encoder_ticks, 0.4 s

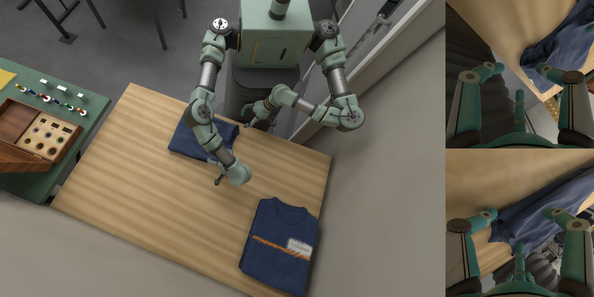R joints 89 17 -120 65 -110 118 -21, 484 -216 842, -47 -30 -83, -76 -34 56, 85, tips 0 -50 147, 43 25 147, -44 25 147. L joints 80 16 -106 139 -154 76 87, 279 -69 881, 7 -50 -87, 92 -31 25, 61, tips 0 39 147, 33 -19 147, -33 -19 147. Torso joints 363. Base. Camera 758 -249 1822, -32 5 -94, 2 100 4
3056,2246,687,2793,792,3388,1807,85,0,-50,147,43,25,147,-44,25,147,2962,2233,847,3630,299,2912,3043,61,0,39,147,33,-19,147,-33,-19,147,363,0,0,2048

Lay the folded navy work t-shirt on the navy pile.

3057,2212,639,2747,804,3448,1745,84,0,-51,147,43,25,147,-43,25,146,2962,2233,847,3630,299,2912,3043,61,0,39,147,34,-19,147,-33,-19,147,363,0,0,2048
